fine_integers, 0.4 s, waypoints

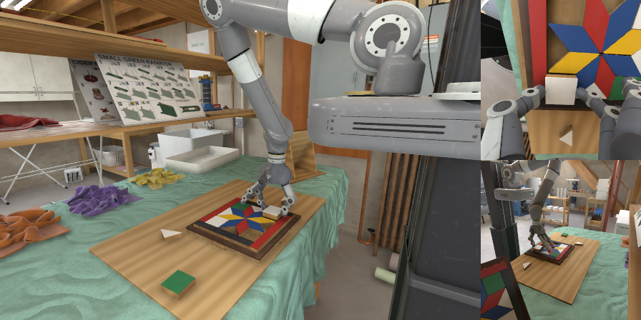R 346 -146 863, 3 0 -100, 100 -8 3, 56, tips 0 -41 176, 30 113 166, 0 38 178, -30 113 166. Base. Camera 37 599 1259, 50 -83 -26, -86 -51 -2
34645,-14611,86327,22921,21191,357,5584,0,-4087,17603,3034,11319,16585,0,3827,17777,-3034,11281,16631,0,0,0

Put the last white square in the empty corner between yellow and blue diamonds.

34678,-14611,85793,23056,21009,342,4118,0,-3955,17567,3034,11289,16605,0,3508,17782,-3034,11275,16637,-20,0,3
